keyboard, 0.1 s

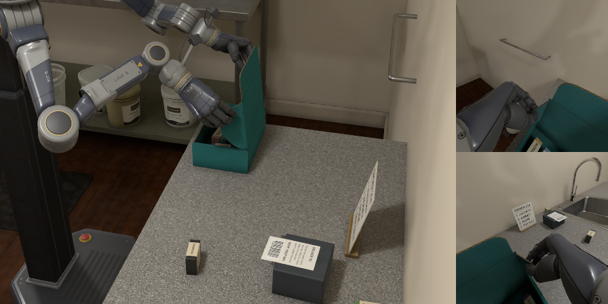R 4 842 1391, 64 71 29, 41 1 -91, 0, tips 15 39 124, 22 53 125, 4 52 125, -13 50 121, -27 50 110. L 64 843 1629, 43 71 -56, -79 -1 -61, 0, tips 15 -39 124, 21 -53 125, 4 -52 125, -13 -50 122, -27 -50 109. Base. Camera 1031, 0 57 82, 100 0 0

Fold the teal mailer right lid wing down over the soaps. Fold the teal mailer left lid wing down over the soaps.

R> a3 f2 w4 i2 e4 l1 L> a4 f2 s2 k2 q3
